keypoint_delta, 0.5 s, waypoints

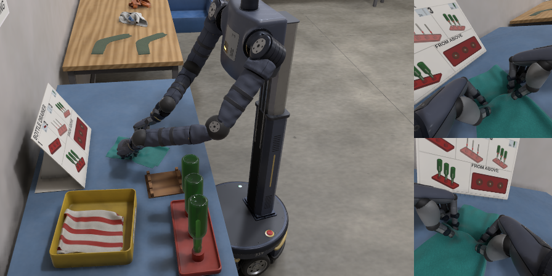R -279 1148 1547, -10 92 -38, -97 0 24, 0, tips 17 36 125, 17 51 126, 7 44 68, -10 40 61, -21 40 55. L -304 1148 1469, 14 92 37, 93 1 -36, 0, tips 17 -35 124, 17 -49 125, 6 -44 64, -10 -41 57, -22 -41 52. Base. Camera 1163, 1 58 81, 100 -2 0

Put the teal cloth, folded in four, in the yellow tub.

R500475500505501499496501501t501528488i504473486m500501495r500501497l500501497 L501475499500500500500501500t501474489i504524487m500500499r500498499l500499499 B500500500
